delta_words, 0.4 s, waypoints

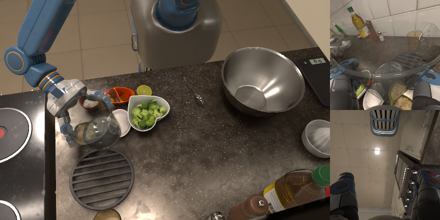R -352 491 813, 0 100 0, 22 0 -98, 115, tips 0 -72 116, 15 70 117, -15 70 117. L -162 591 331, 73 40 -55, -67 26 -70, 104, tips 0 70 116, 15 -59 118, -16 -56 119. Camera 752, 4 85 53, 100 -5 0

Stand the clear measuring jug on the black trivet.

R right 0 L right 5 down 25 near 67 tipnear 12 tipleft 6 close 15t500483505i499520501m503520500
